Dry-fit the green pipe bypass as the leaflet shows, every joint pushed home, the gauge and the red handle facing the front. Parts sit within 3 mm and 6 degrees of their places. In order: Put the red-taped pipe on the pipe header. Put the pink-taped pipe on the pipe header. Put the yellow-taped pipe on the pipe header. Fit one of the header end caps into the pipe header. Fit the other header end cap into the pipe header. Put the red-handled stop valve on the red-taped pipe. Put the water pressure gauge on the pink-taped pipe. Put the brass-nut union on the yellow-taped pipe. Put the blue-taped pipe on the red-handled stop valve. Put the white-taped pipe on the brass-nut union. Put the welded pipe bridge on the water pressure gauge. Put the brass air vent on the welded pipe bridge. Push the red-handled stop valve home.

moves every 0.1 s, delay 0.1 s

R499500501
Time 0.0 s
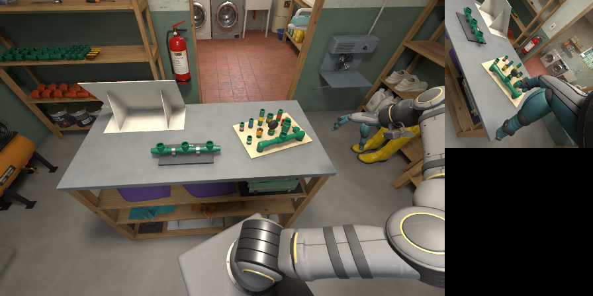C549 R602606354500600500455500589080t513490603i520589604m505590605e575572267

hold
Ri501500500
Rm501500500
Ri502500500m502500500
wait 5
B503501495
B509504483
B519507467
B528510452
B535513439
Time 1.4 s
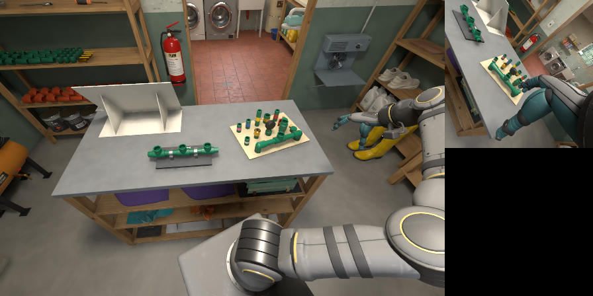C549 R605608359500600500456500590080t513490603i520589604m505590605e577574273

B539514431
B541514428
B540514429
B537513435
B531511445
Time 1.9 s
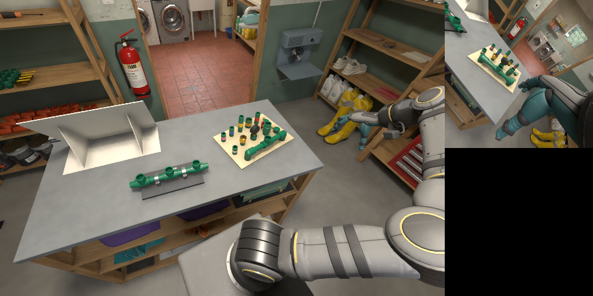C549 R603609354500600500457500590080t513490603i520589604m505590605e574576268

B523509459
B513506476
hold
hold
hold
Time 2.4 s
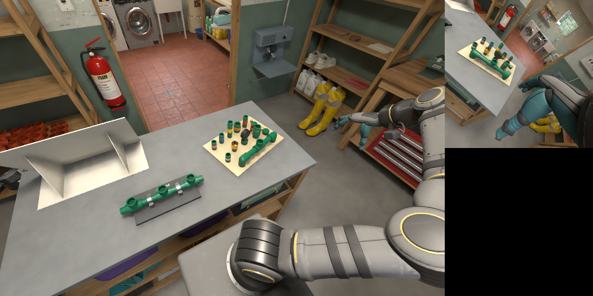C549 R601608356500600500454500589080t513490603i520589604m505590605e575575268

hold
hold
hold
Re495493502
Ri500499500e492488503
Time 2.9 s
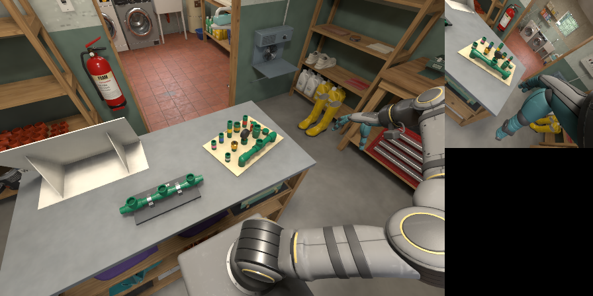C549 R600608356500600500454500589080t513490603i520589604m505590605e574575269

R492498502500501501500t500506501i500491501m500494500
R482494503500503502500t500511501i500486501m500488500
R466490504499506504500t500511501i500486501m500488500
R451487503499509505500t500512500i500488500m500488500e472474486
R439486502498511507500t500512500i500489500m500488500e460466484
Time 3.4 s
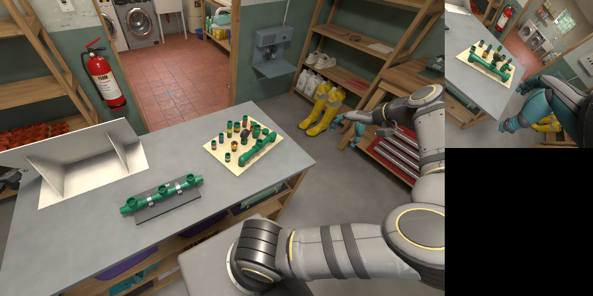C549 R594606356497600500458499591063t513500605i520574606m505578605e570570268

R433488500498513507500t500512500i500491500m500488500e454466483
R431491499497513508500t500505500i500496500m500495500e455472483
R431494498497513508500t500504500i500498500m500495500e455477484
R431495499496512508500t500503500
R430496499496512508500t500508499i500495499m500495499
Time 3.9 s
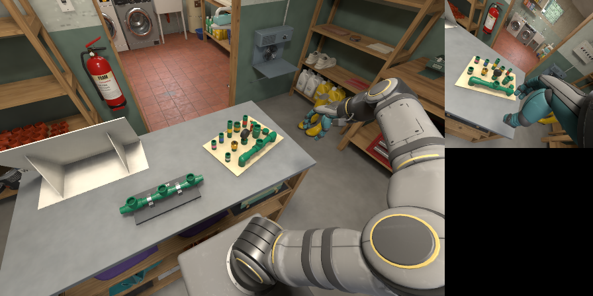C549 R567601356488599498475498597041t513512605i520565606m505566605e553557261

R430497501495512508500t500501500i500499500m500499500
R430497501495511507500t500506499i500497499m500496499
R430498503494511507500t500498500i500502500m500501500
R430498504494511507500t500499500
R431499506494511508500
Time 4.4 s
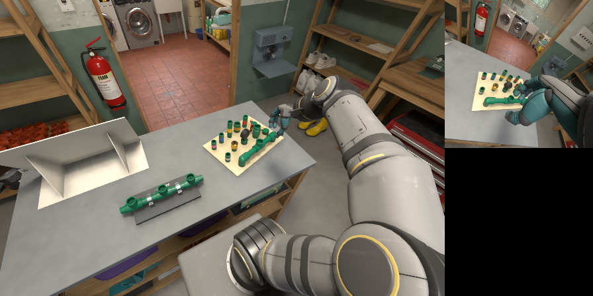C549 R538600356477597494492504600033t513517604i520563605m505563605e541553256

R431499507493511508500
R431500509493510508500
R431500510493510508500
R432501512493510508500
R432501513492510508500
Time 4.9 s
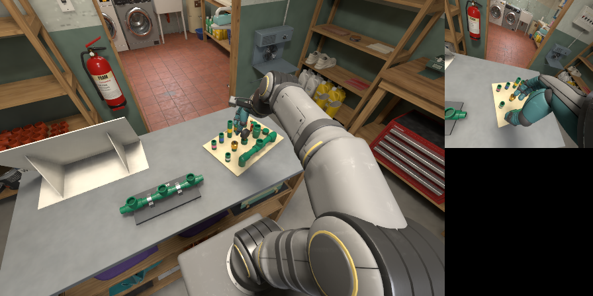C549 R509600359466594489506514599036t513515604i520564605m505564605e534550259

R432501515492510508500
R432501517492509509500
R433502518492509509500
R434502520491509510500
R434502521491509510500
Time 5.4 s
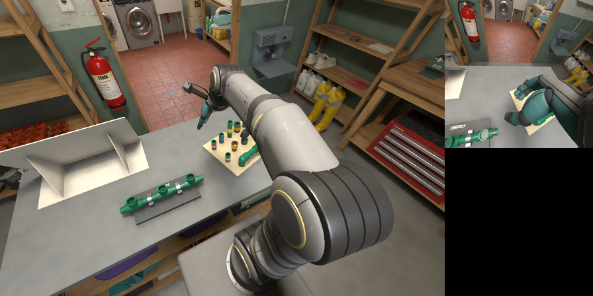C549 R480600364454587484517526595036t513515604i520564605m505564605e526547271

R435502523491508510500
R435503524491508510500
R436503526491508511500
R437503527491508512500
R438502529491507512500
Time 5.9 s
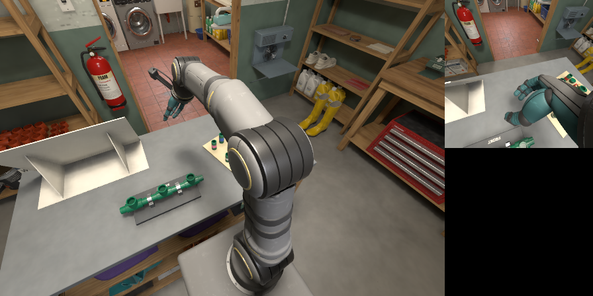C549 R453601374440577479523542588036t513515604i520564605m505564605e515548288

R439502530491507512500
R439502532491507513500
R440503533491507513500
R442503534492507514500
R451502531493506512500
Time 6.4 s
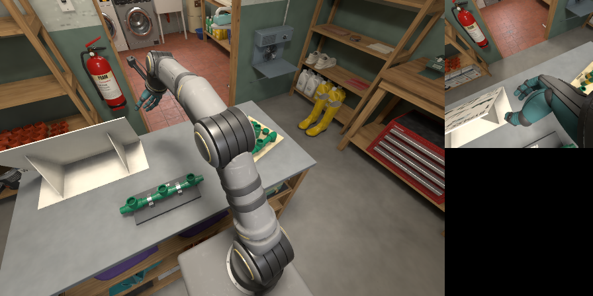C549 R427601386426563475523558578036t513515604i520564605m505564605e501558307

R462501526496504509500
R476500518498502506500
R487500510
R495499505500501502500
hold
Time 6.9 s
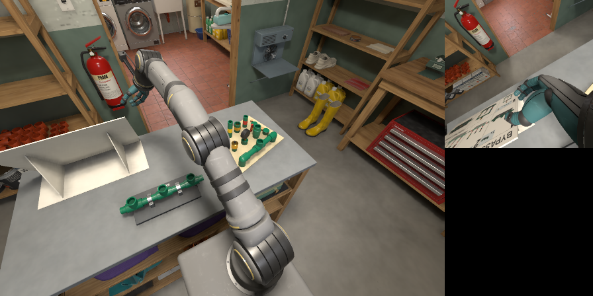C549 R413602394419554476520564574036t513515604i520564605m505564605e491575320

hold
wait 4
R502499501
hold
hold
hold
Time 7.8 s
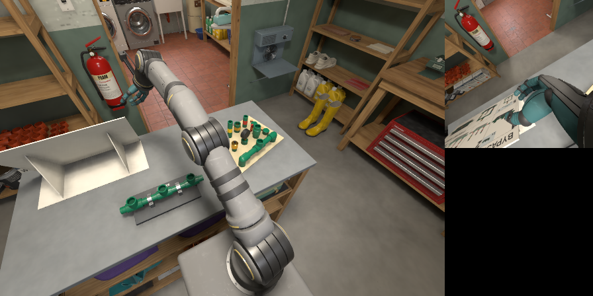C549 R413602394419554476521564574036t513515604i520564605m505564605e491575320

R503499501
R511501505501499498500
R521503510502498495500
R537506516504496492500
R549508520506495489500
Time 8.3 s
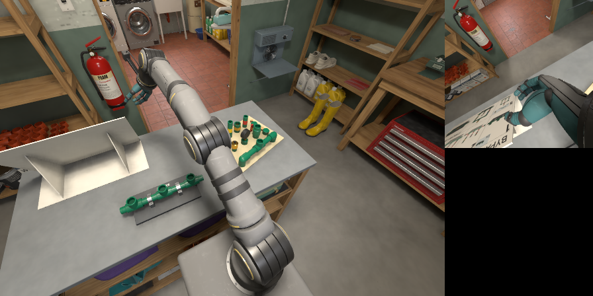C549 R417602396421556476521562575036t513515604i520564605m505564605e492575321

R558509523507494488500
R562509523507494487500
R563510523507494487500
R563511523507494487500
R562512523507494487500
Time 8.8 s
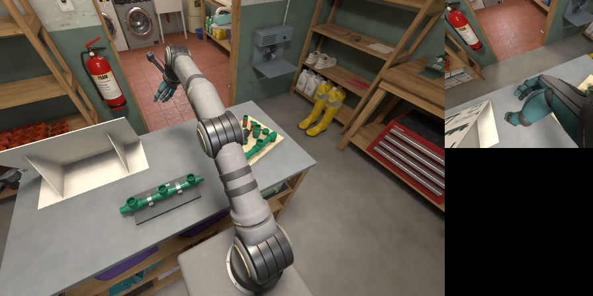C549 R441607406434571476525551583036t513515604i520564605m505564605e499572322

R562513523507494486500
R562514523507494486500
R562514523508494486500
R561515523508494487500
R561516523507494487500
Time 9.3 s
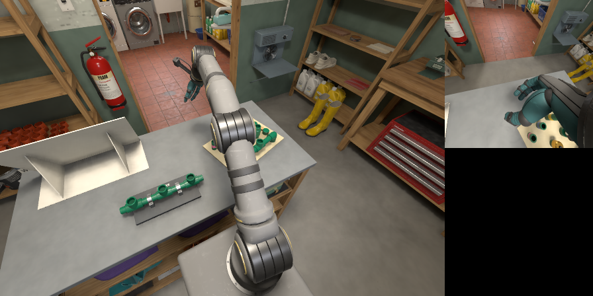C549 R467613415451585479525537590036t513515604i520564605m505564605e506572325

R560518523507494487500
R560519523507494486500
R560520522508494486500
R559521522507494487500
R559523522508494487500
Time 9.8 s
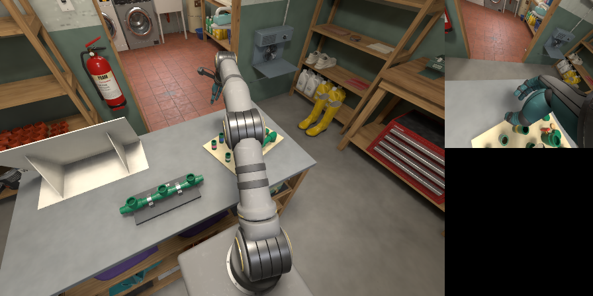C549 R493621425469594485523522595036t513515604i520564605m505564605e512574328

R558525522507494487500
R557528521508494487500
R555532520508494487500
R550536518508494487500
R544539516507494487500
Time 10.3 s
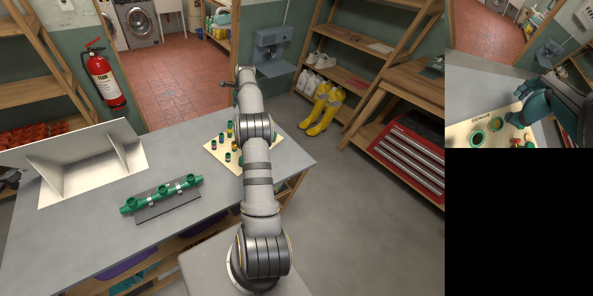C549 R517632434488599494517508598036t513515604i520564605m505564605e519579332

R532537512505496490500
R520531507504497493500
R509520503
R504511501
R501503500501500499500
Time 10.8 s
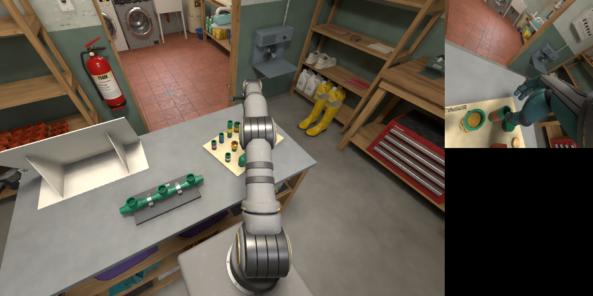C549 R528645438499600500512501599036t513515604i520564605m505564605e522584335

hold
hold
hold
R500500500
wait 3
R499500500
hold
hold
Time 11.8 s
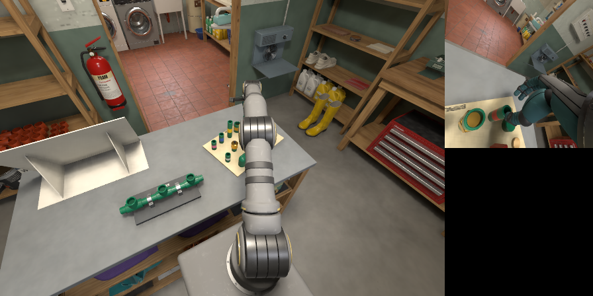C549 R528646438500600500512500599036t513515604i520564605m505564605e522584335

hold
R502507498
R504513496499499500500
R504520496
R503522497t500503500i500498500m500498500
R501522498t500505500i500496500m500496500
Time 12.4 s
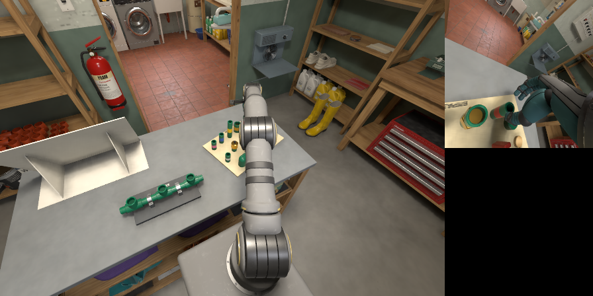C549 R529649437500600500512500599036t513515604i520564605m505564605e522585335

R501519499i500496500
R500513500t500504500i500496500m500496500
Rt500503500i500496500m500496500
Rt500503500i500496500m500496500
Rt500503500i500496500m500496500
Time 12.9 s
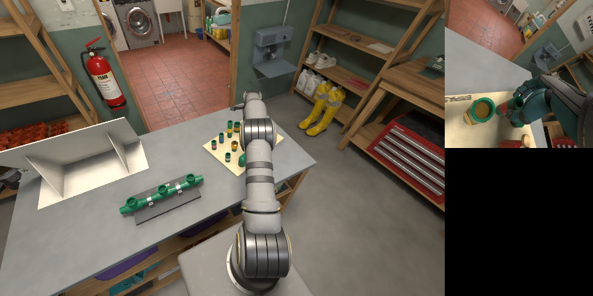C549 R529656437500600499511501599026t513520604i520559605m505559605e522587336

Rt500504500i500496500m500496500
Rt500501500i500496500m500496500
Ri501500500m501500500
Rt500508498i500498499m500498499
Rt501516495i499495498m500495497
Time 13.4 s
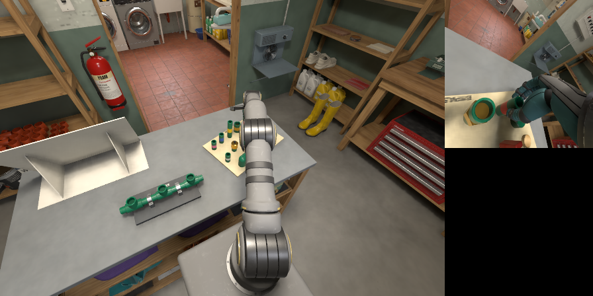C549 R529656437500600499511501599021t513521605i520555605m505555605e522587336

Rt502519494i498492498m499492497
R500494499
R500484499i499490497m499491497
R499470494i499490497
R497457486
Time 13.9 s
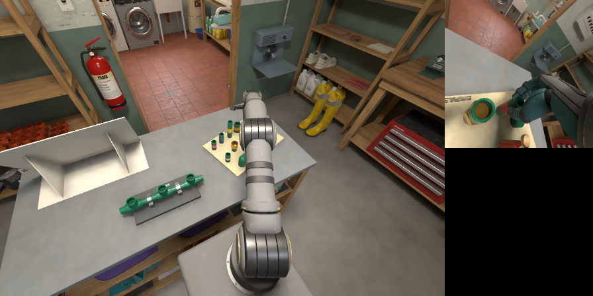C549 R529655437500600499511501599018t513525604i520555605m505555605e522586336

R491452473
R484452462500499500500
R476457454
R468463451
R461469452499499500500
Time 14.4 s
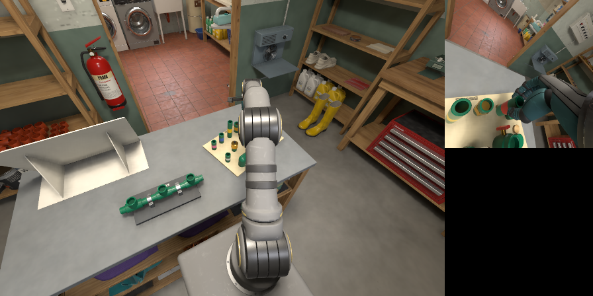C549 R525637426500600500511500599017t513524604i520554605m504554605e519569325

R455474454499499500500
R450478456
R447482458499499500500
R445485459
R444488461499498500500
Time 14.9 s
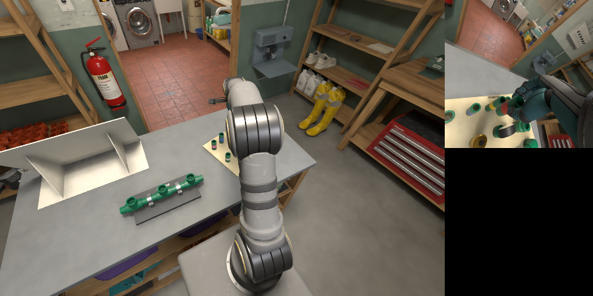C549 R506626407500600500510500600017t513524604i520554605m504554605e513555307

R443490460
R443492459
R446495456500499500500
R449497453
R455500449500499500500
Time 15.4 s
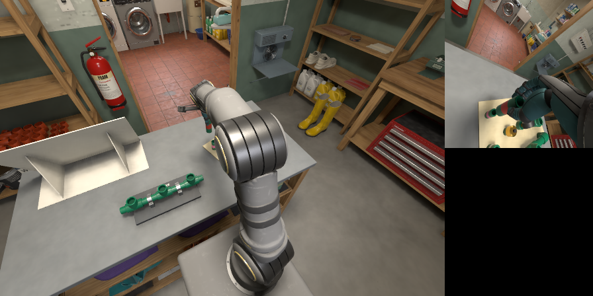C549 R483622390500600500508500600017t513524604i520554605m504554605e510550294

R462502444
R471506439499499500500
R480509436
R490515436499499500500
R498521438499499500500
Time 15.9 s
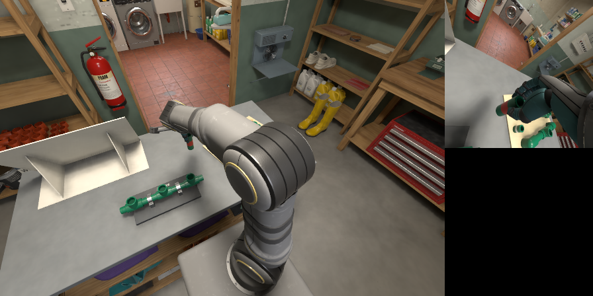C549 R468623367500600500506500600017t513524604i520554605m504554605e515547284

R503525448
R505526464499499500500
R504522481
R502515492
hold
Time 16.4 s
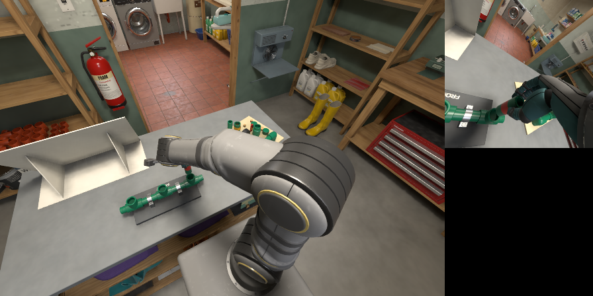C549 R468633347500600500505500600017t513524604i520554605m504554605e522547278

hold
hold
R501500501
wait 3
Rt500517495m501492497
R500500502
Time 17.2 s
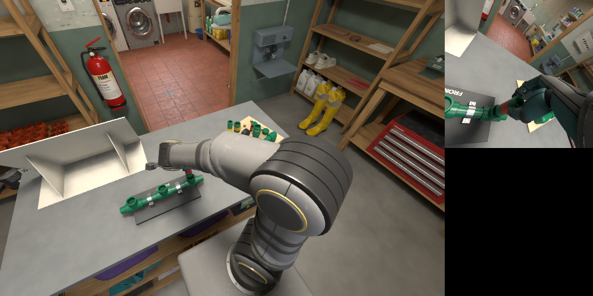C549 R468635346500600500505500600017t513524604i520554605m504554605e521547278

hold
hold
hold
hold
R502505501501500500500
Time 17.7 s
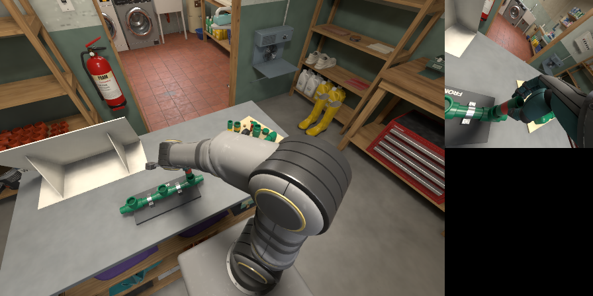C549 R468635347500600500505500600018t512524604i520554605m506555605e521547278

R502511501502500500500t503517494
R502515501
R501515500
R501514500
R501513500
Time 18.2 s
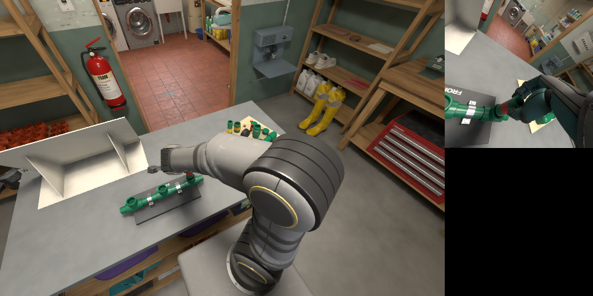C549 R469639347500600501505499600017t513524604i520554605m506554605e519547279

R500513501
R500512501
R500508501
hold
hold
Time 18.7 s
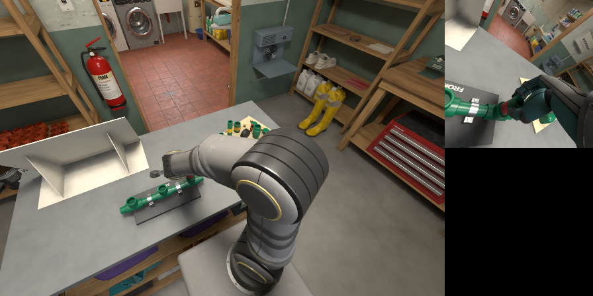C549 R469643347500600501505499600017t513524604i520554605m506554605e516547281

hold
Rt501509498i499496499m500496499
Rt500501500i500500501m500500501
R500501501t500499500i500501500m500501500
Rt500499500i500502500m500502500
R500500501t500498499i500502499m500502499
R501497500t500498500i500503500m500503500
R501488500t500492500i500507500m500508500
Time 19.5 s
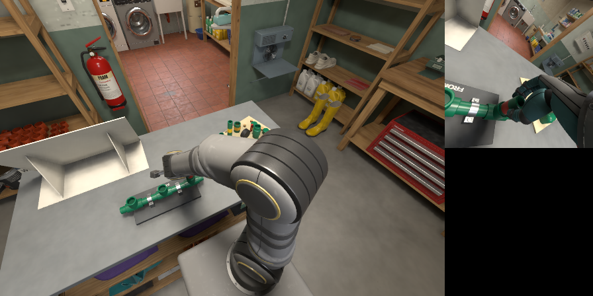C549 R469644347500600501505499600023t512521604i520556605m506557605e516547281

R500478502500499500500t500494500i500507500m500507500
R497469513500496500500t500495500
R496466526500491500500
R496471543499487500500
R499479556499484500500
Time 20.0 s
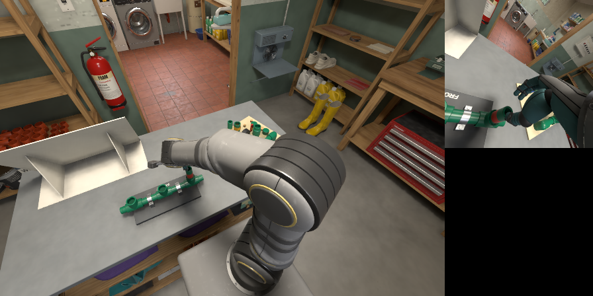C549 R468634352500600501499499600036t512515604i520564605m506564605e520547279

R505490564500482500500
R512498567501482500500
R520507566501481500500
R527513563501482500500
R535521558501482501500
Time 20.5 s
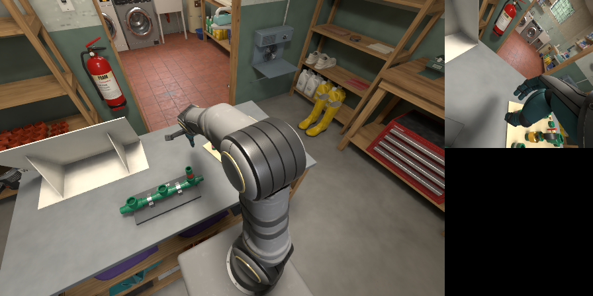C549 R471632376501600500474501597037t512515604i520564605m506564605e512548288

R539527552501482501500
R541534544501482501500
R538537536501483501500
R529535525501486501500
R518530514501490501500
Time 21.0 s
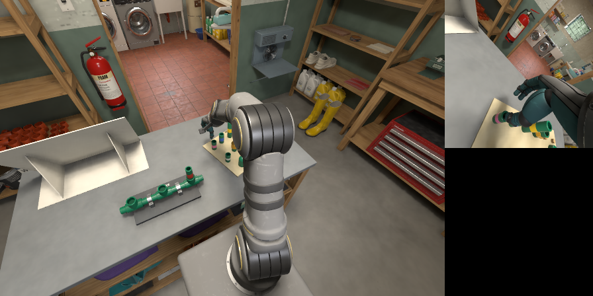C549 R486644396500600500451500587037t512515604i520564605m506564605e516555307

R509520506
R504511502
hold
hold
hold
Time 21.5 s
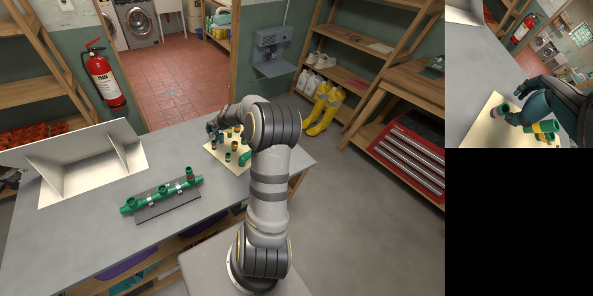C549 R490650398500600501445499584037t512515604i520564605m506564605e522560315

hold
hold
R500500500
R500500499
hold
hold
R500500500
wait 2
R500507500499500500500
R500515500
R501522500499500499500
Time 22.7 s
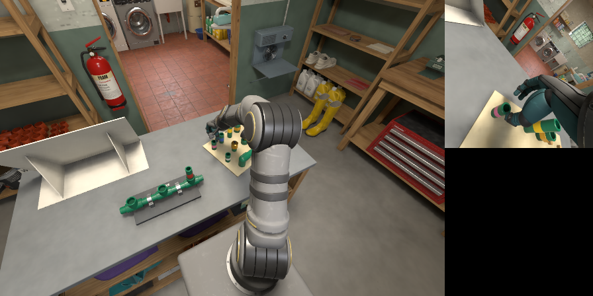C549 R489651398500600501445499584037t512515604i520564605m506564605e523560315

R501524500t501503500i500498500m500498500
R500522500t501505500i500496500m500496500
R500519500m500496500
R500513500i500496500m500496500
Rt500503500i500496500m500496500
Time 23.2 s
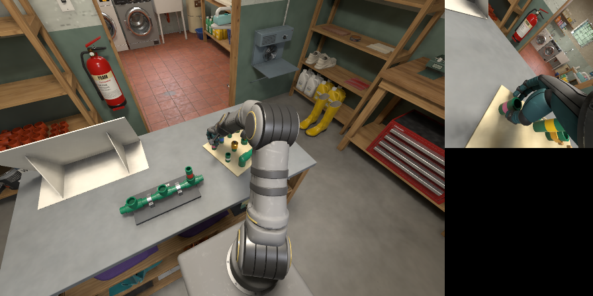C549 R490660398501600500445500584029t513519604i520560605m506561605e524563319

Ri500496500m500496500
Rt500503500i500496500m500496500
Rt500503500i500496500m500496500
Ri500496500m500496500
Rt500498500i499496500m500498500
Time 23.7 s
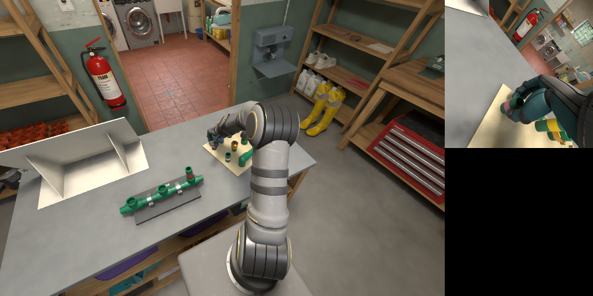C549 R490662398501600500446500584021t513521604i521555605m506555605e524564320

Rt500505499i499498499
Rt501513497i499496499m499496498
Rt502520494i499494498m499493497
R500494501i499493498
R500484501i498490497m500491497
R494472498
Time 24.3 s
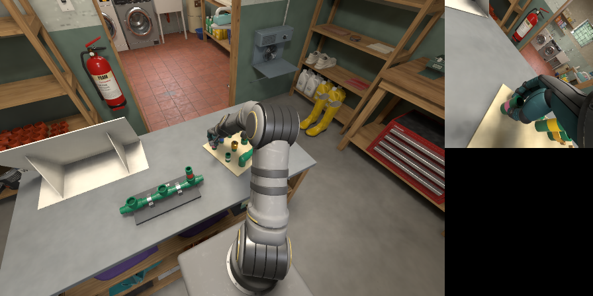C549 R490661398501600500446500584018t513524604i520554605m505554605e524564320

R484462492t501516495
R470459485500501500500
R459460478499502500500
R452465473499503500500
R449470468
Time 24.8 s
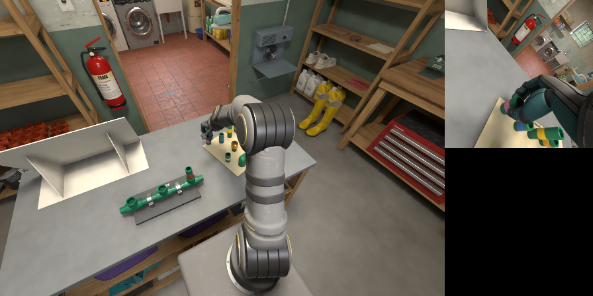C549 R482648394501600500446500584018t513524604i520554605m505554605e517557311

R449474463500502500500
R450477459500502500500
R452480455500503500500
R455482452
R460485447500502500500
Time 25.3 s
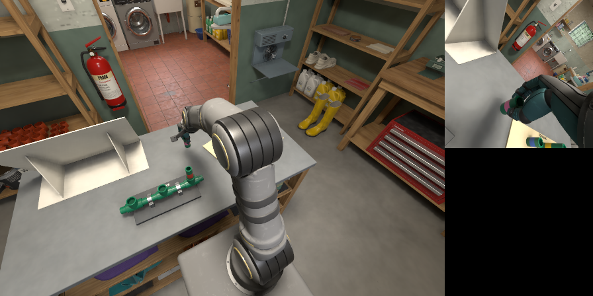C549 R461637379501600500449501586018t513524604i520554605m505554605e508552297

R465487443500502501500
R471490440500503501500
R477495437
R484501436499503500500
R491510437
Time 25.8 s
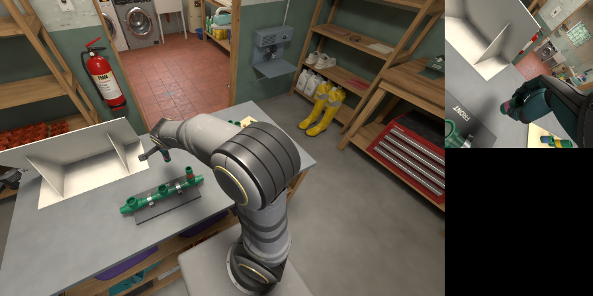C549 R447632355500600500452500588018t513524604i520554605m505554605e511548284

R496516447499502500500
R499521463
R501518480500501500500
R501513491t500517495i499491497m499491496
hold
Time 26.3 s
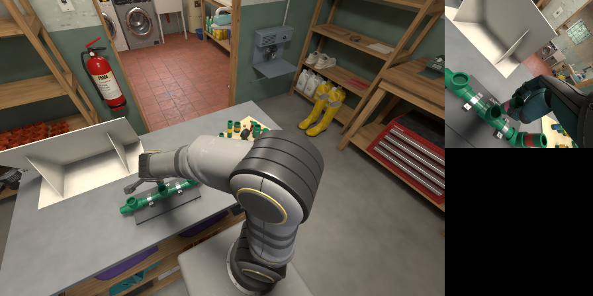C549 R445638335500600500454500589018t513524604i520554605m505554605e515547280

hold
hold
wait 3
R501500502
hold
hold
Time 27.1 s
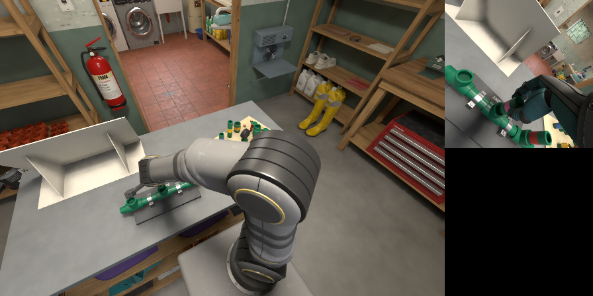C549 R445639334500600500454500589017t512523604i520553605m505554605e515547280

hold
R499506501
R498512501500500501500
R498516501
R499516501
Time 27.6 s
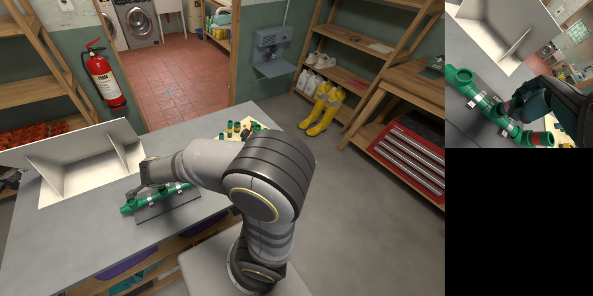C549 R444642335500600500454500589017t512523604i520553605m505554605e513547281

R500514501
R501513500
R501513500
R501512500
R500509501
